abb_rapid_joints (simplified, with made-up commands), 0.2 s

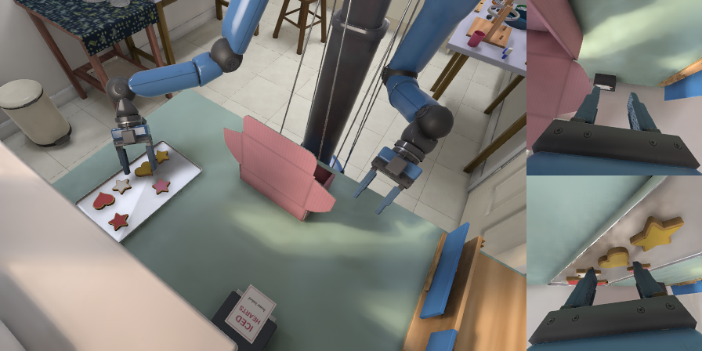R joints 34 20 72 42 -83 -79, 583 -379 33, 50 47 -73, -68 73 0, 65. L joints 19 -23 137 29 -69 -33, 441 233 166, 77 -21 -60, 26 96 0, 50. Torso joints 690. Base. Camera 847 145 722, -51 -23 -83, -48 88 5
T_ROB_R: MoveAbsJ [34.2,19.5,72.2,42.1,-82.7,-79.5], v10, fine, tool0;
T_ROB_R: g_MoveTo 64.7;
T_ROB_L: MoveAbsJ [19.0,-22.7,136.7,28.9,-69.0,-33.4], v10, fine, tool0;
T_ROB_L: g_MoveTo 49.8;
Set_torso [689.9];
Set_base [0.0,0.0,0.0];

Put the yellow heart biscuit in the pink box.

T_ROB_R: MoveAbsJ [34.2,19.7,70.3,42.2,-81.5,-80.5], v50, fine, tool0;
T_ROB_R: g_MoveTo 60.7;
Set_base [0.1,-0.2,0.0];
